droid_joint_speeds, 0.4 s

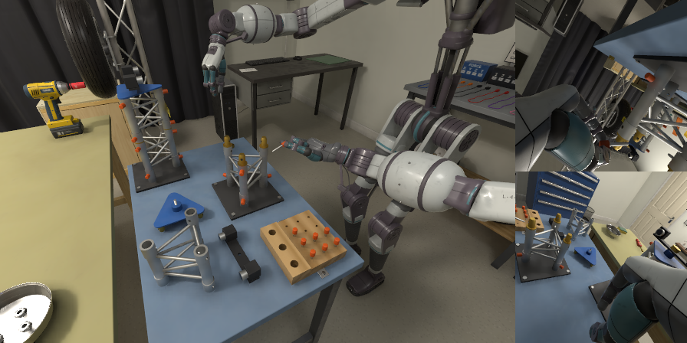R joints 26 66 -16 103 85 -62 -30, 601 -441 974, 0 0 -100, 71 71 0, 11, tips 21 36 154, 23 80 154, 9 54 93. L joints 37 38 -90 112 -96 -45 9, 463 -73 890, 92 -15 38, 6 97 22, 0, tips 21 -44 153, 24 -73 155, 9 -55 79. Torso joints 546. Base. Camera 797 528 1283, -29 -75 -60, -93 36 -1

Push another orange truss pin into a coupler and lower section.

[0.01, 0.00, 0.00, 0.00, 0.00, 0.00, 0.00, 0.91, 0.000, 0.000, 0.000, 0.000, 0.000, 0.000, 0.000, 0.000, 0.000, 0.00, -0.13, -0.12, -0.19, -0.24, 0.02, -0.50, 1.00, 0.000, 0.000, 0.000, 0.000, 0.000, 0.000, 0.000, 0.000, 0.000, -0.002, 0.000, 0.000, 0.000]
